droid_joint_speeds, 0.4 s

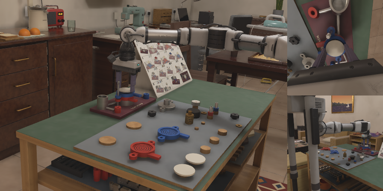R joints 21 89 -90 56 -91 89 -56, 905 76 86, 0 0 -100, 100 0 0, 57. Torso joints 603. Base. Camera 153 1233 497, 47 -83 -31, -86 -51 6

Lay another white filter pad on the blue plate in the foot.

[0.00, -0.02, -0.01, 0.00, -0.01, -0.02, 0.00, 0.38, 0.000, 0.000, 0.000, 0.000]
